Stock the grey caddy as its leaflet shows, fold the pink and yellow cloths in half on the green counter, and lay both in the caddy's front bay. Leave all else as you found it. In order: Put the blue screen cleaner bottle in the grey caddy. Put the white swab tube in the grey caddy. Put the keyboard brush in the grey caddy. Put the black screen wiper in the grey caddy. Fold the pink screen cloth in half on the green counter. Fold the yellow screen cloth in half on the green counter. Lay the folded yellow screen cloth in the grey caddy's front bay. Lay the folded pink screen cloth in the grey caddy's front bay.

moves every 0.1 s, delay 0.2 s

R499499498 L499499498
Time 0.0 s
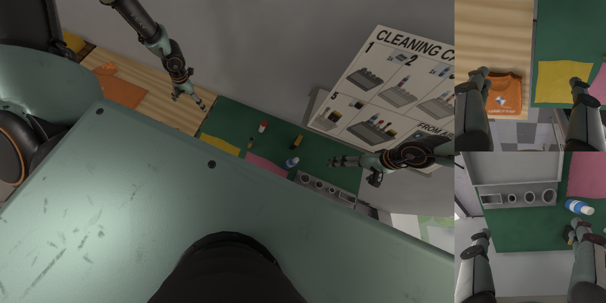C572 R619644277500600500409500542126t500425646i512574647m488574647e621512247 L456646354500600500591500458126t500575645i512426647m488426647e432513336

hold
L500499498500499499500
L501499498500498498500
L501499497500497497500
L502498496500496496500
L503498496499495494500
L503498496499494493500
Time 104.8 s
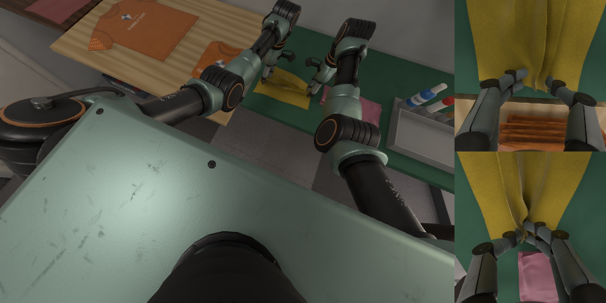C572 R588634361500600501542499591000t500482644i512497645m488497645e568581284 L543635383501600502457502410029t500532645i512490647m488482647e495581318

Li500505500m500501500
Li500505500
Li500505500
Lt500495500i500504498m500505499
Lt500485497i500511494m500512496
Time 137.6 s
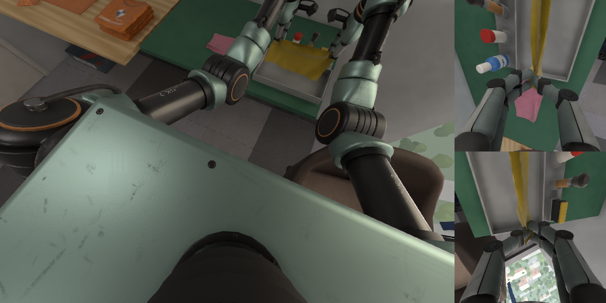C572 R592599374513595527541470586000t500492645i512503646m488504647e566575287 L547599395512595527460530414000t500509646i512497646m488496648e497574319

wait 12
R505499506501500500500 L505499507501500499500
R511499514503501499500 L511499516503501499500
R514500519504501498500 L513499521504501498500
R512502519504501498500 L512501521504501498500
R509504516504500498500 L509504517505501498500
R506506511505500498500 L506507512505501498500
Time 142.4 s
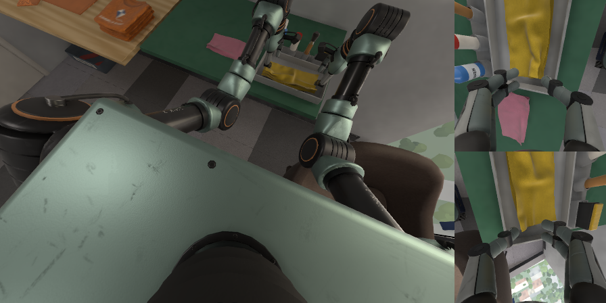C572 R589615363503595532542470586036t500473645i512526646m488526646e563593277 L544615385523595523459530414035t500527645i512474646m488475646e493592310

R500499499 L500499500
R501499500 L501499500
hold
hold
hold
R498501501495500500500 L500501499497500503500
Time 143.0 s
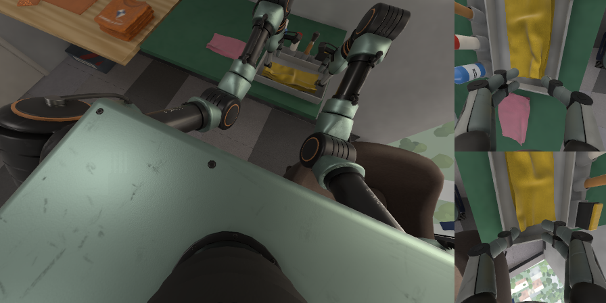C572 R589615364503595532542470586036t500473645i512526646m488526646e563593277 L544615386522595523459530414035t500527645i512474646m488475646e493592310

R496504503490499501500 L501503499493500507500
R494504503484499502500 L499504498488499512500
R494503500481500502500 L497503497486498514500
R495499496482500502500 L494500495488498512500
R496498493487500501500 L493498494491498509500
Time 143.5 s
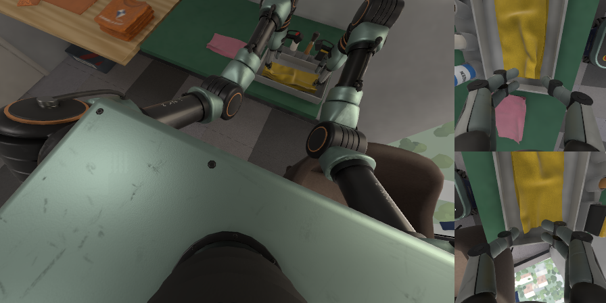C572 R587617364501599512542488590036t500473645i512526646m488526646e566582283 L544617385508599509457511411035t500527645i512474646m488475646e495581317

R498497494493500500500 L495497495495499505500
hold
hold
hold
hold
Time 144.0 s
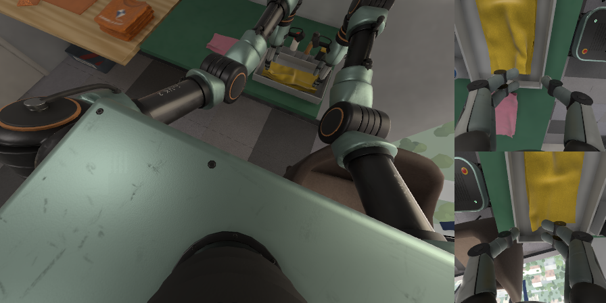C572 R586617363501600499542500591036t500473645i512526646m488526646e567574287 L542617383500600500458500409035t500527645i512474646m488475646e496575320

hold
B500502500
B501509499
B503520497
B504531495
L495500501 B506541494
B507551493
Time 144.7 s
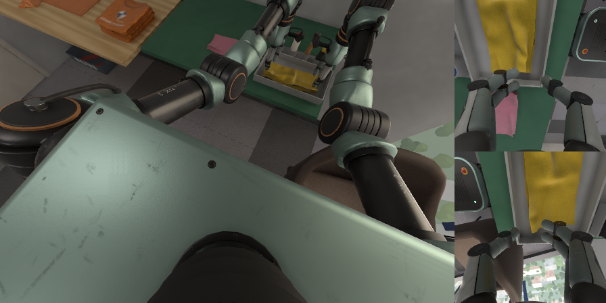C572 R586617363500600500542500591036t500473645i512526646m488526646e565574289 L542616384499600500458500409035t500527645i512474646m488475646e493575322

B508559492
B508564491
B509567491
B510570491
B510571491
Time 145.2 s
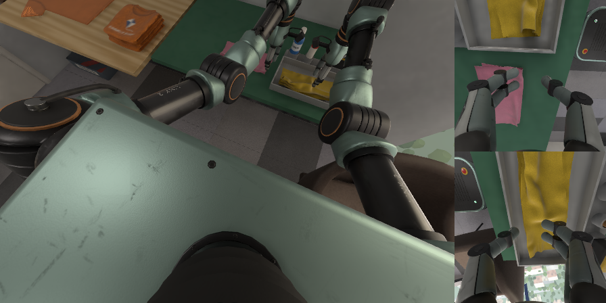C572 R586617363501600500542500591036t500473645i512526646m488526646e564574289 L542617383500600500458500409035t500527645i512474646m488475646e493575322

B510570490
B509567491
B508561492
B507556492
B507550493
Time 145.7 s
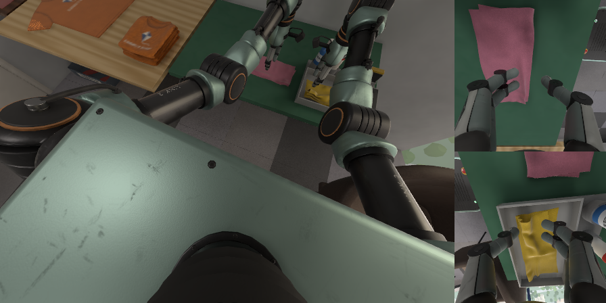C572 R587617362501600499542500591036t500473645i512526646m488526646e566574288 L542617383500600500458500409035t500527645i512474646m488475646e494575321

B506540494
B504530496
B502519497
hold
hold
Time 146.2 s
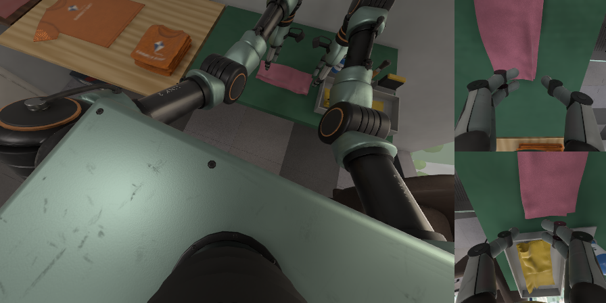C572 R587617362501600499542500591036t500473645i512526646m488526646e568574286 L542617383500600500458500409035t500527645i512474646m488475646e497575319

hold
hold
hold
hold
hold
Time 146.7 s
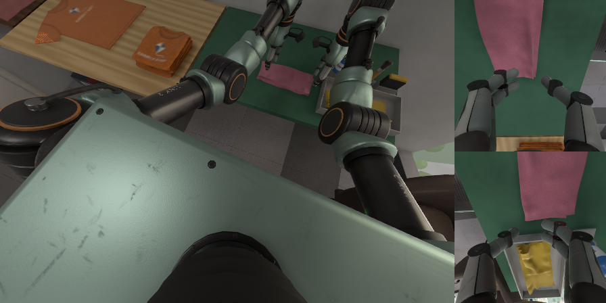C572 R586617363501600500542500591036t500473645i512526646m488526646e567574287 L542617383500600500458500409035t500527645i512474646m488475646e496575320

hold
hold
hold
hold
R497510499502500499500 L496511499502500499500
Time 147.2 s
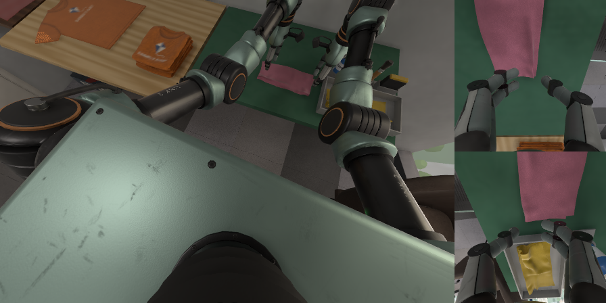C572 R586617363501600500542500591036t500473645i512526646m488526646e567574287 L542617383500600500458500409035t500527645i512474646m488475646e496575320

R495522499504500499500 L493523499503499498500
R493532498504499499500 L491532498504499498500
R494530499504499498500 L491530499505499498500
R496524499503499499500 L494525498
R498516499502500499500 L497516499
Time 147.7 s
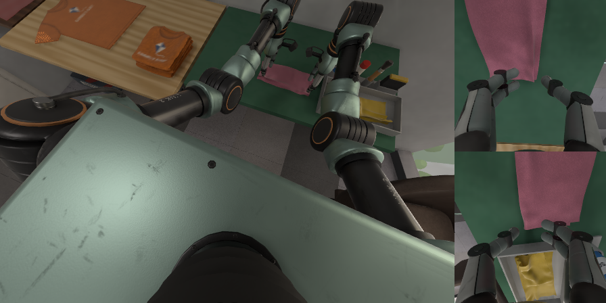C572 R584628363502600505541495591036t500473645i512526646m488526646e564582283 L539628383503600505459506409035t500527645i512474646m488475646e493585315

R499513499 L499511500501500500500
R499511499t500504500i500496500m500496500 L499511499t500497500i500503500m500503500
R500506500t500505500m500495500 L499507500t500496500i500504500m500504500
R501501501i500495500 L500501501
R502499502t500505500i500495500m500495500 L501499503t500496500i500504500m500504500
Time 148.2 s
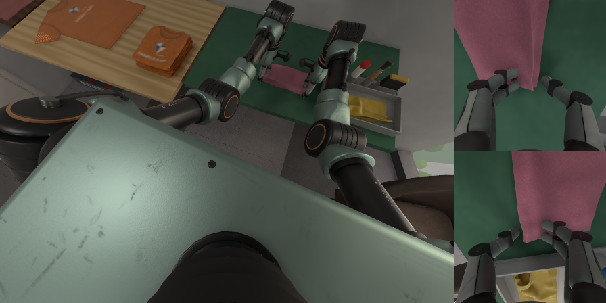C572 R584635363503600506541493591031t500475645i512524646m488523646e563585282 L539635384503600507459507409032t500525645i512476646m488476646e492588314

R502499503t500505500i500496500m500495500 L501499503t500496500i500504500m500504500
R502499502t500505500i500496500 L501499503t500496500i500504500
R501499502t500505500i500495500m500495500 L501499502t500496500i500504500m500504500
R501499502t500505500m500496500 L501499502t500496500i500504500m500504500
R501499502t500505500i500495500m500496500 L501499502t500496500i500504500
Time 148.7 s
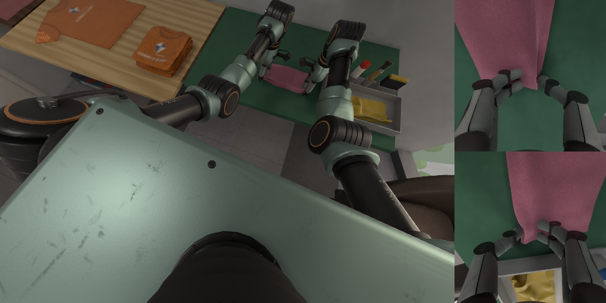C572 R585635365503600506541493591018t500482645i512518646m488517646e565582284 L539635385503600507459507409022t500520645i512481646m488482646e493585316

R501499502t500505500i500495500m500496500 L501499503t500496500i500504500m500504500
R501498502t500505500m500496500 L501499502t500496500i500504500m500504500
R501498502t500505500i500495500m500496500 L501499502t500496500i500504500
R501498502t500505500i500495500m500496500 L501499502t500496500i500504500m500504500
Rt500505500i500495500m500495500 Lt500495500i500504500
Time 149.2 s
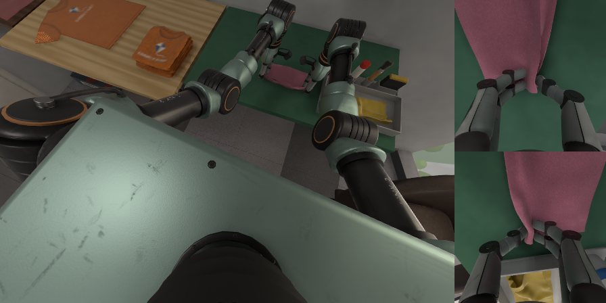C572 R586635367503600506541493591005t500489646i512511647m488511646e566579285 L540635387503600507459507409011t500515645i512487646m488487646e493583318

Rt500506500i500495500m500495500 Lt500495500i500504500m500504500
Rt500502499i500494500m500494500 Lt500495500i500504500m500504500
Ri500493499m500493499 Lt500495500i500504500
Ri500492499m500492499 Lt500499500i500505500m500505500
R500499499i500492498m500491498 L500499499i500506500m500505500
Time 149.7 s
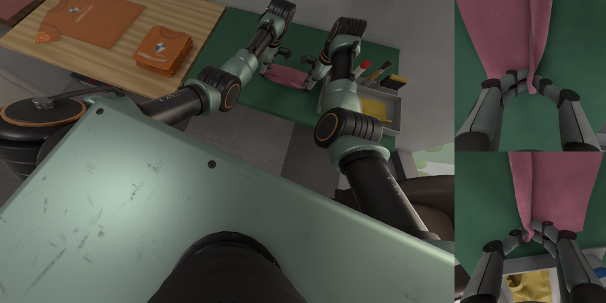C572 R586634367503600506541493591003t500488647i512508648m488509648e566578286 L540635388503600507459507409003t500511646i512490647m488491647e493582319

R500492501501500500500t500510496i500493496m500492496 L501492501499500500500i500507499m500506500
R501484504t500520491i500486492m500485492 L503484504i500507499m500506500
R504477509503499501500t500528485i500480489m500480489 L505476509501500500500i500506499m500506499
R506474512504499502500t500527484i500478488m500480489 L506474512503500499500t500488495i500508496m500508496
R507475513505500503500 L507475513504500498500t500478489i500514492m500515492
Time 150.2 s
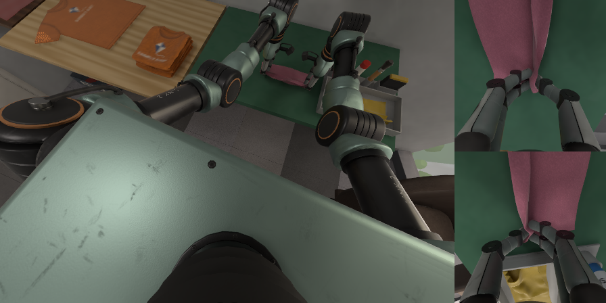C572 R587629370503600508541491591000t500491646i512505647m488504647e567574287 L542629390503600506459507409000t500512647i512496647m488495648e494576321

R506478512505500503500t500526485i500479489 L506479512505500498500t500472484i500519489m500519489
R504487507504500502500 L503487507504500498500
hold
hold
hold
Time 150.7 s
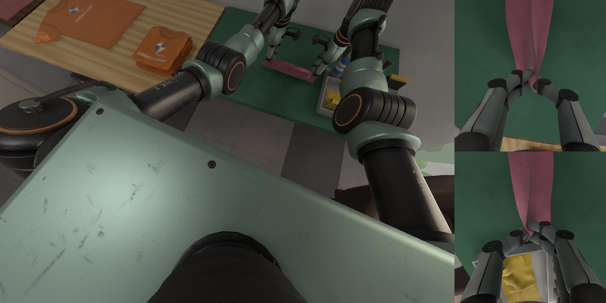C572 R589621375499599515541487590000t500491646i512505647m488504646e571566289 L544621395505599512459514410000t500509645i512498646m488497646e495570323

hold
hold
hold
R498499496 L498499498
hold
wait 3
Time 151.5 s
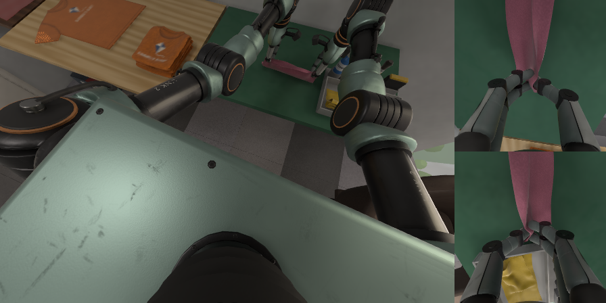C572 R589621375499599515541487590000t500491646i512505647m488504646e571568289 L544622395505599512459513410000t500509645i512498646m488497646e494571323

R500487496503500497500 L500487497503500499500
R501475494506501494500 L501475495507501497500
R501462491508502491500 L502462492510501495500
R502453490509502490500 L502454491511501495500
R502456491507501493500 L502456492508500497500
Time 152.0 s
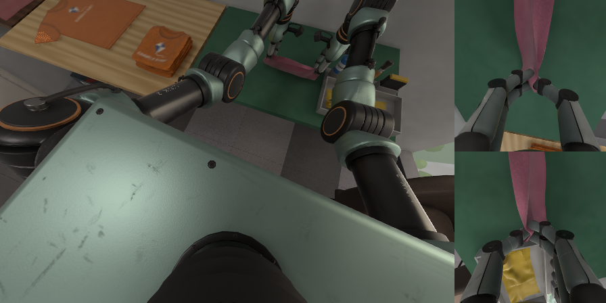C572 R590613374506597522541478589000t500491646i512505647m488504647e567576286 L545613394509597520459522411000t500509645i512498646m488497647e495578319

R502466493503501496500 L502466494504500499500
R502483497 L502482498
R501493499
R500499499 L499499499
hold
